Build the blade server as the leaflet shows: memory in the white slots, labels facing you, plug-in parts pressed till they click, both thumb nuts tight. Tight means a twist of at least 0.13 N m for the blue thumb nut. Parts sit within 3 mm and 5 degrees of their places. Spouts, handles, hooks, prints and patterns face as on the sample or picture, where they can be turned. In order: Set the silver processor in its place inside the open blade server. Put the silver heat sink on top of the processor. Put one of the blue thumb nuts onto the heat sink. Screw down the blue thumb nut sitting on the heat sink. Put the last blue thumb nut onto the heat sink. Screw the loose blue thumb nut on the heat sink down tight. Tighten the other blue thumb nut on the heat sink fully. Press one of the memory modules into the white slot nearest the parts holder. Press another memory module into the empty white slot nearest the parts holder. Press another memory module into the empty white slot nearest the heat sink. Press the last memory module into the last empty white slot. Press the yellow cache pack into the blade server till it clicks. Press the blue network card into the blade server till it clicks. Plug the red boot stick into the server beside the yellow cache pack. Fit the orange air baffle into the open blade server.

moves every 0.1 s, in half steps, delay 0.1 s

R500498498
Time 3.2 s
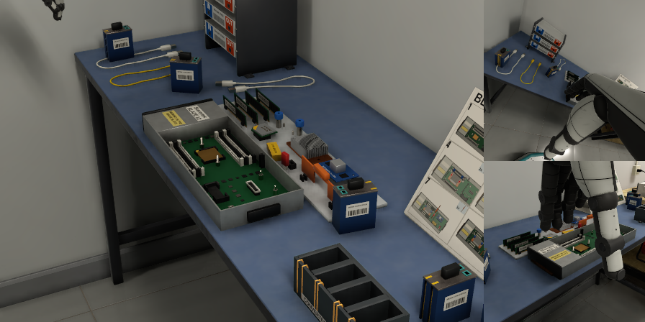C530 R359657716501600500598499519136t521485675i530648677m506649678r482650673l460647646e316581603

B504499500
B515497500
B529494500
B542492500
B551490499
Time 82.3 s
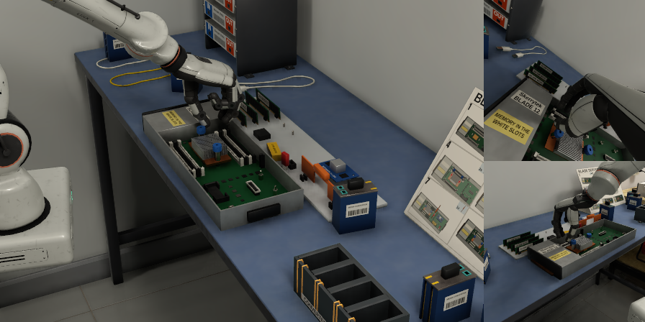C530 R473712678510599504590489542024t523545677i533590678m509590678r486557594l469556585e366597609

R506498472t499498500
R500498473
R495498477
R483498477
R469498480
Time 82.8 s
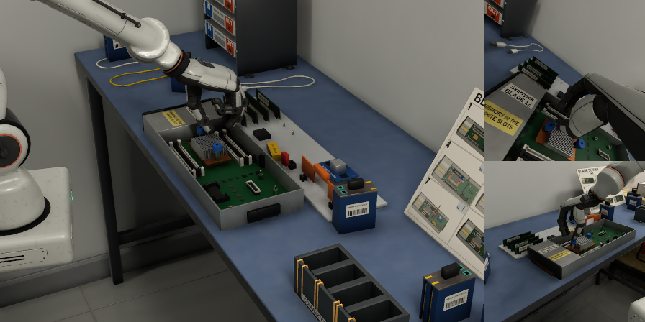C530 R474712671511599504590489542025t521544677i533590678m509590678r486557594l469556585e362597607

R459500492
R460500506
R472500514
R485500516
R494500511
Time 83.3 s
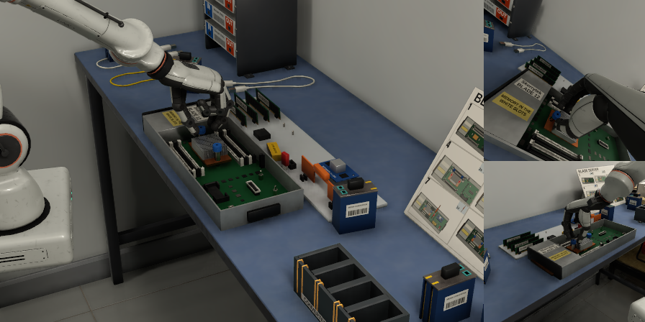C530 R466712671511599504590488542025t521543677i533590678m509590678r486557594l469556585e357598603

R497500507
hold
hold
hold
R500502500
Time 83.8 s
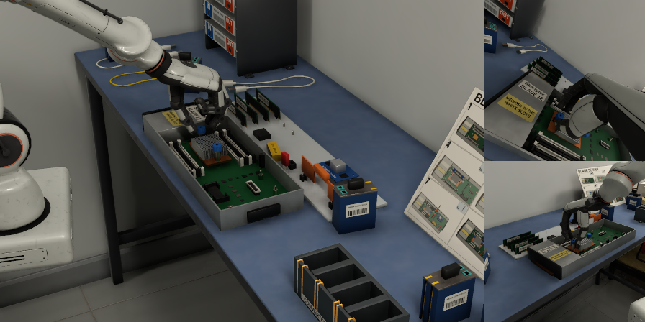C530 R465712672511599504590489542025t521543677i533590678m509590678r486557594l469556585e357598603

R498504498500498500500
R495508497500494500500
R495508497500492500500
R497506497500490502500
R500504498500490502500
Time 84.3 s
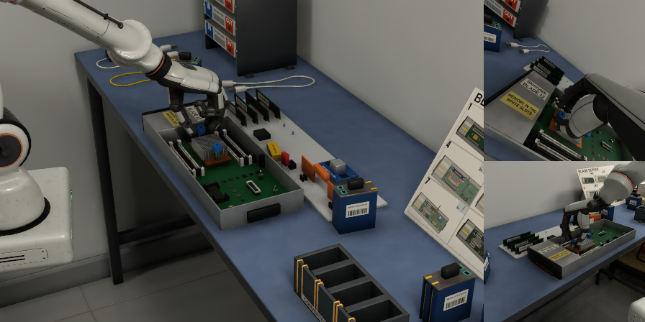C530 R465714672510599504588489546025t521543677i533590678m509590678r486557594l469556585e358598604

R502500498502494500500
hold
hold
hold
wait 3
R498500498t500506500i500495500m500495500
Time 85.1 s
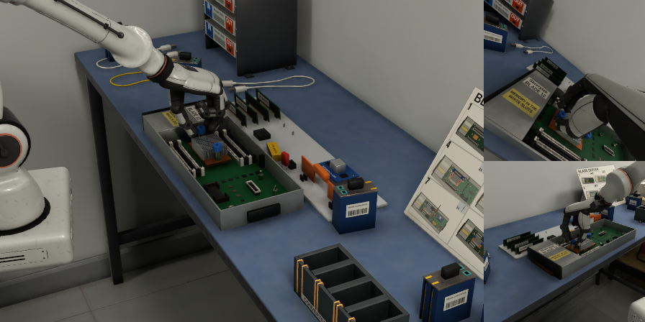C530 R465714672510599505586489549025t521543677i533590678m509590678r486557594l469556585e358598604

R495500497
R497500497500498498500t500506500i500495500m500495500
R500498498t500505500i500495500m500495500
R500498500500500500500t500501500i500495500m500495500
Ri500499500m500495500
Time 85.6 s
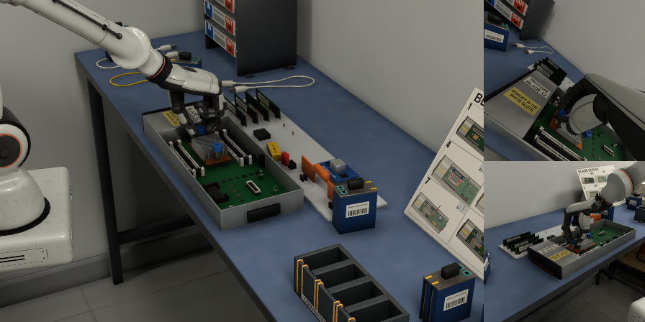C530 R464714672510599505586488550012t521549677i534583679m509583678r486557594l469556585e357598604

Rt501508498i500496499m500497499
Rt502522493i499491497m499493496r500500496l501500497
Rt503527490i498488495m499490494l501501496
Ri498490496r500500496
Rt503527490i497488496m499489495r500500496l501501496
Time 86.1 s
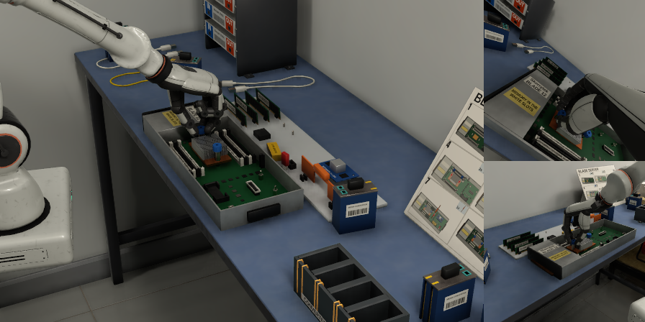C530 R464715672510599505586489550008t521552676i534580678m509581677r486557590l470556581e357598604

Rt503530488i497487495m499487494r500500496
R500498500500502500500t504533487i497485494m499486493r500501496l501501497
R500498500500506500500r500501496l500501497
R500498500500510500500r500501496l500501497
R498498500500510500500r499501496l500501497
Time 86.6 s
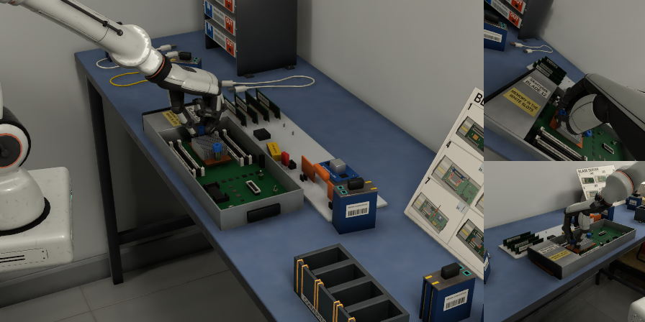C530 R464715672510599505588489547007t521553676i534580678m508581677r486558584l470558576e357598604

R498500502500512500500
R498500502500518500500t504532487r499502498l500501498
R498500502500522500500
R498500502500524500500
R498500502500526500500r500502499l500500499
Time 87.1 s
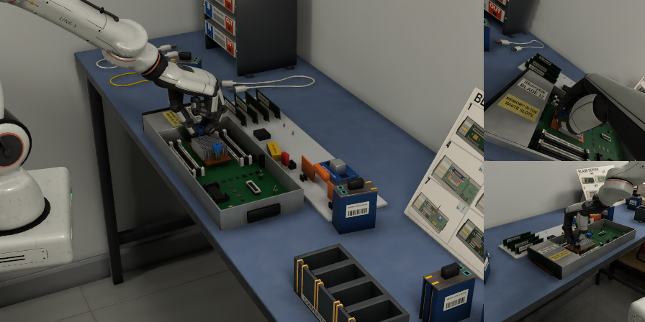C530 R464714672511599503595489530006t521553676i534580678m508581677r486560580l469559573e358598603

R498500502498534500500
R499500504498542500500
R499500504500548500500
R499502504500550500500
R501502504498548500500
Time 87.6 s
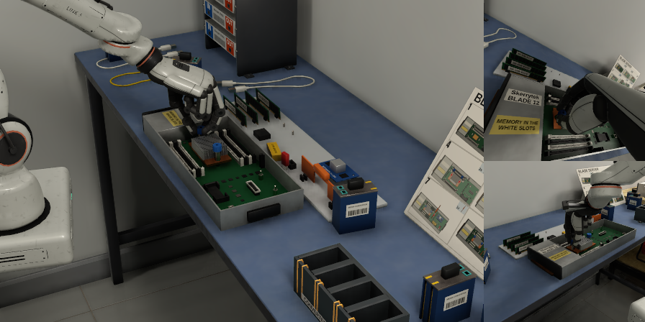C530 R464714672512599499599488496006t521553676i534580678m508581677r486561580l469559572e363597606

R501502504498548500500
R501502504498548500500
R501502504498548500500
R501502504498548500500
R501502504500550502500
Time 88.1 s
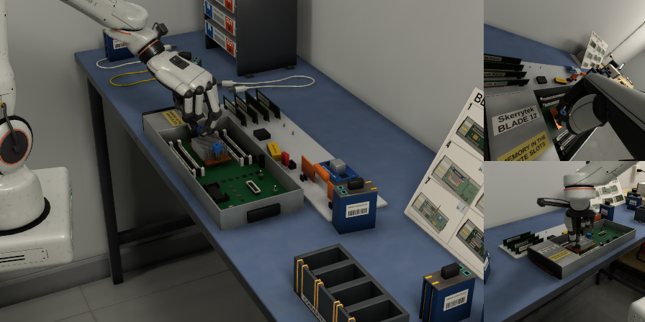C530 R464714673510599493585488449006t521553676i534580678m508582677r486561580l469559572e374599621

R503502503500550502500
R503502503498548500500
R503502503498548500500
R503502503500548500500t504531487i496484494m500485493
R504502501500550502500
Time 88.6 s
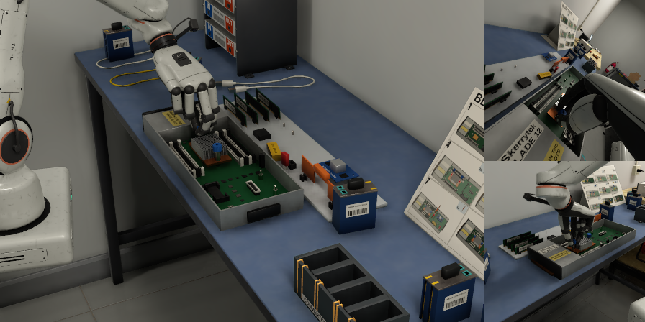C530 R465714673507599489557488419006t521554676i534581678m508582677r486561580l469559572e382602632

R504500501500550502500
R504502501500548500500
R504502501500548500500
R504502501500548502500t507530488m498482492
R504502499500550502500
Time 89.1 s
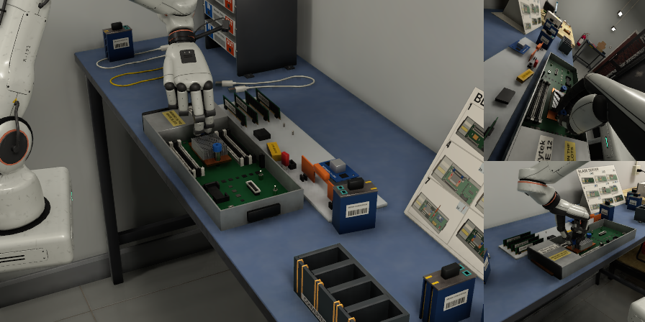C530 R465714674501599488511488401006t518554676i534578677m509584678r486561580l469559572e395610643

R502502500500550500500
R502502500500548500500
R502502500500540502500
R502502500500528502500
R500502500502514502500
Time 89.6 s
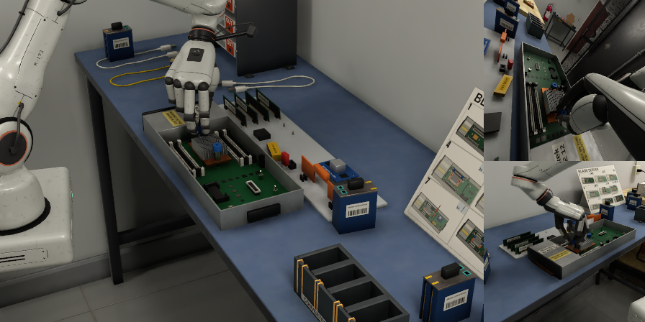C530 R466714673497599487473487405006t519554676i534579678m508583678r486561580l469559572e404616647

Rt509530488m500482491
hold
hold
R500498498500500500500
hold
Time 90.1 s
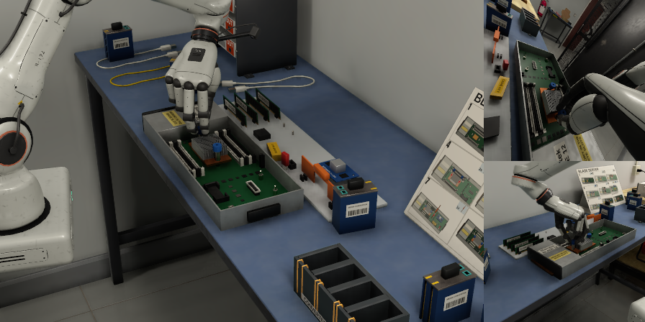C530 R466714673496599488471487405006t520554676i534580678m509583678r486561580l469559572e404616647

hold
hold
R500498498500500500500
hold
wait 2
R500500498502500500500t506522492i497489495m499487494
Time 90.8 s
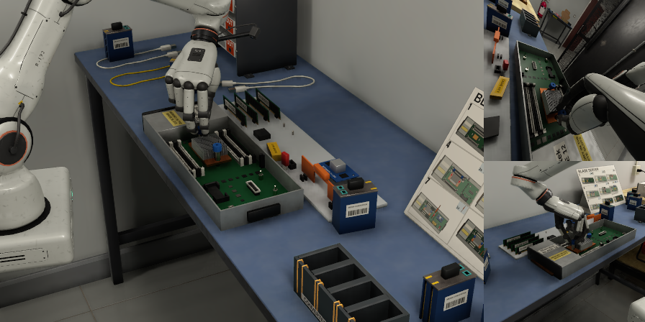C530 R466714673496599487471487405006t520554676i534580678m509583678r486561580l469559572e404616647

R500500498502498502500t502506498i499497499m500496498
R500500500502494502500t500499500i500501500m500501500
R500500500500492500500t500499500i500501500m500501500
R498500498500486500500t500498500i500501500m500501500
R498500498500480500500t500498500i500501500m500502500
